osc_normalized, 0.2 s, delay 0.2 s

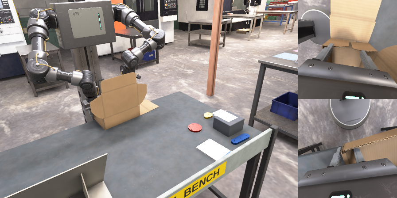R 356 -124 36, -19 6 -98, 0 100 6, 34. L 398 115 88, 0 0 -100, 100 -3 0, 84. Base. Camera 1476 -388 680, -77 46 -45, 53 84 -5

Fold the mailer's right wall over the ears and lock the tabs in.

[0.001, -0.001, 0.001, -0.007, 0.008, 0.003, 1.00, 0.000, 0.000, 0.000, 0.000, 0.000, 0.000, -0.52, 0.000, 0.000, 0.000]
